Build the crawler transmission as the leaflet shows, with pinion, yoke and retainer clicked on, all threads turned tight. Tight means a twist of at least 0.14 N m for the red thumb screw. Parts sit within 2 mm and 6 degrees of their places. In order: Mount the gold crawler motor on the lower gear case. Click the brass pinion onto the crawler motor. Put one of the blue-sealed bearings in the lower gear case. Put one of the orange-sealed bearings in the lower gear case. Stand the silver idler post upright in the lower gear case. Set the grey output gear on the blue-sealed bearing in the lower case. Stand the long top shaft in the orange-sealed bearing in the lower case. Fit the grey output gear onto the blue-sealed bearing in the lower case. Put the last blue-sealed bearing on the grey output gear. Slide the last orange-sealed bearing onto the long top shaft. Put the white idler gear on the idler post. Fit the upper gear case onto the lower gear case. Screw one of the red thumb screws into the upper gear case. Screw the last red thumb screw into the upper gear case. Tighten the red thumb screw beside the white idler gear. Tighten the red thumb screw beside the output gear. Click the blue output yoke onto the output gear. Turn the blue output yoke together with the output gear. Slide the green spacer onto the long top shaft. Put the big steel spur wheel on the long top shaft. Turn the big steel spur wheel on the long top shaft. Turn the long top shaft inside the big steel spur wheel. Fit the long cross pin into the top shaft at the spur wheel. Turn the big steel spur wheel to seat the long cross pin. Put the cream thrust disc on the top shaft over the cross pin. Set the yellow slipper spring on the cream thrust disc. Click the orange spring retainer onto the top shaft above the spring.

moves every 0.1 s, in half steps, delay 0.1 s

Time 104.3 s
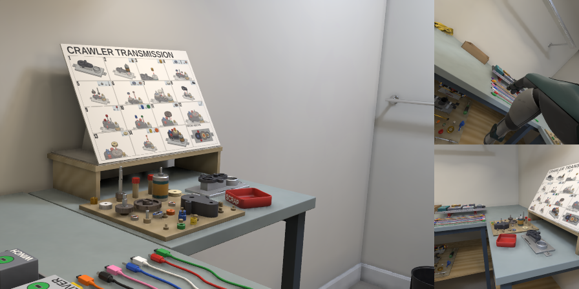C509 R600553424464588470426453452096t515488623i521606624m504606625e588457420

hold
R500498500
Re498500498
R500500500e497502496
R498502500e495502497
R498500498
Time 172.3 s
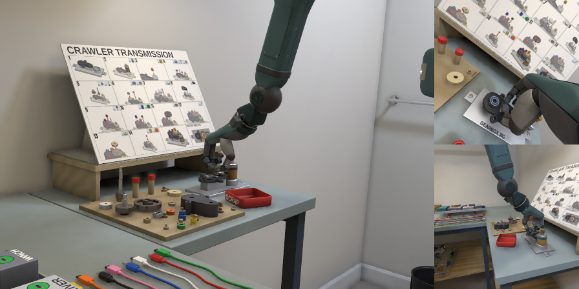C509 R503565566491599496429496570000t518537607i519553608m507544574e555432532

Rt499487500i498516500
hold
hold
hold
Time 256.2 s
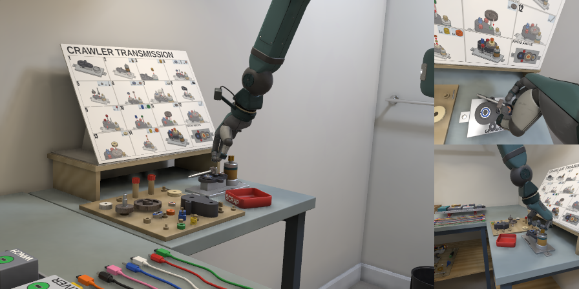C509 R504560570479591466474529592005t518532607i518562608m506543575e559428534

hold
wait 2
R489502501
R478506501499498498500
R470508498499496498500
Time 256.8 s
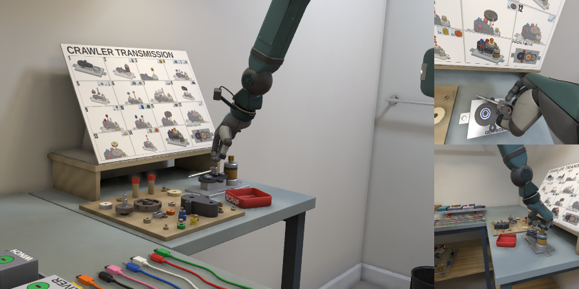C509 R502561570479591465473529592005t518532607i518562608m506543575e558430534

R470508498500496500500
R476512497
R483518498501498502500
R492524498500498500500
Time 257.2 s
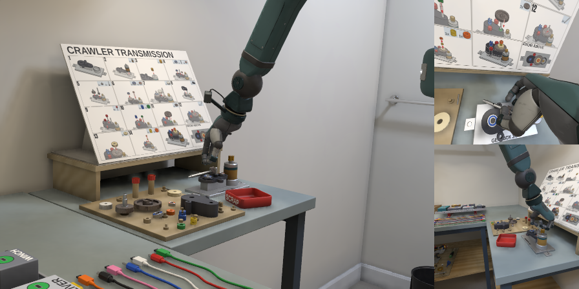C509 R497564570480591465471529591005t518532607i518562608m506543575e556434533

R499526498
R504520498
R504514498
hold
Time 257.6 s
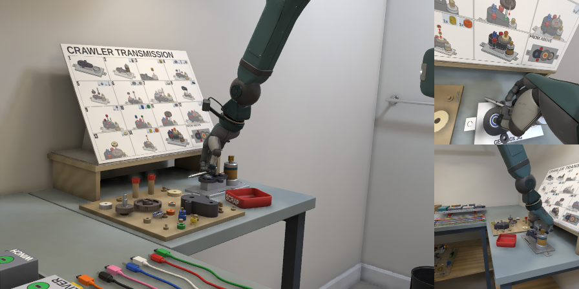C509 R497568569480591464471529591005t518532607i518562608m506543574e555437534

hold
hold
hold
Rt500505500i500495500
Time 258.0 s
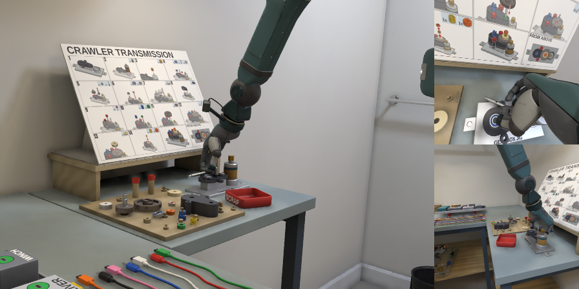C509 R497568569481591464471529591005t518532607i518562608m506543574e555437534

hold
Ri500495500
Rt500497500i501495500
Ri501495500
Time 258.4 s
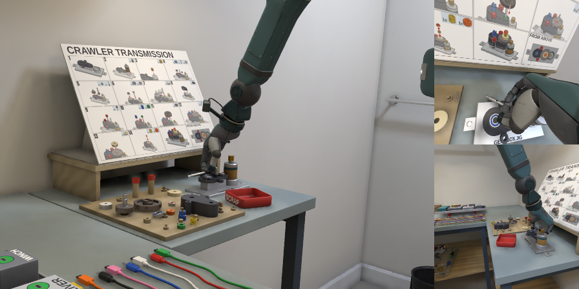C509 R497568569481591464471529591000t518536607i519556608m506543574e555437534

R499504498i501495500
Rt500501499i500499499
Rt500504498i500498498m500500499
Rt501507496i501496496m500500497
